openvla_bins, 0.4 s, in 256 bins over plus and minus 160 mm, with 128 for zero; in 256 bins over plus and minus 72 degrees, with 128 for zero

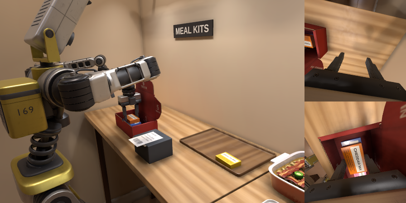R -110 81 1156, 7 96 28, 88 -19 44, 54. L -249 -43 1318, 23 91 35, -46 -21 86, 66. Base. Camera 1311, -7 -96 -28

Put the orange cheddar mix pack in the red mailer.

128 128 128 128 128 128 153 128 128 128 128 128 128 152 128 128 128
